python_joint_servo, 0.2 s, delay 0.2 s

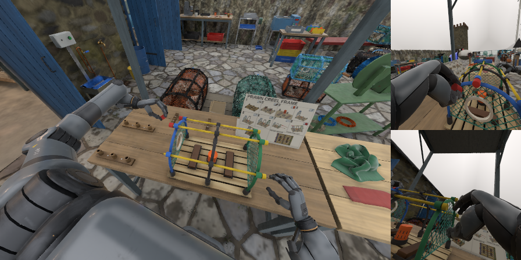R joints -23 40 -25 103 0 42 42, 438 -176 183, 57 73 -39, 48 9 87, 47, tips 16 15 123, 26 79 125, 6 79 125, -15 79 121. L joints 15 69 -8 69 143 -82 -52, 516 401 283, -10 -73 -68, -72 53 -46, 12, tips 15 -32 122, 25 -60 125, 6 -60 125, -13 -53 121. Torso joints 785. Base. Camera 123 33 739, 61 28 -74, 42 -91 0
right.servo_j([-0.405, 0.700, -0.439, 1.790, -0.001, 0.729, 0.727])
right.gripper.move(0.047)
right.move_thumb(0.016, 0.015, 0.123)
right.move_index(0.026, 0.079, 0.125)
right.move_middle(0.006, 0.079, 0.125)
right.move_ring(-0.015, 0.079, 0.121)
left.servo_j([0.261, 1.199, -0.140, 1.199, 2.500, -1.423, -0.907])
left.gripper.move(0.012)
left.move_thumb(0.015, -0.032, 0.122)
left.move_index(0.025, -0.060, 0.125)
left.move_middle(0.006, -0.060, 0.125)
left.move_ring(-0.013, -0.053, 0.121)
torso.move(0.785)
base.move(0.000, 0.000, 0.000)

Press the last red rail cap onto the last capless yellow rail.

right.servo_j([-0.409, 0.674, -0.459, 1.809, -0.015, 0.702, 0.707])
right.gripper.move(0.048)
right.move_thumb(0.017, 0.014, 0.124)
right.move_index(0.027, 0.079, 0.125)
left.servo_j([-0.045, 1.030, 0.199, 1.251, 2.504, -1.479, -0.769])
left.gripper.move(0.000)
left.move_thumb(0.024, -0.075, 0.099)
left.move_index(0.022, -0.028, 0.108)
left.move_middle(0.006, -0.041, 0.114)
left.move_ring(-0.013, -0.052, 0.121)
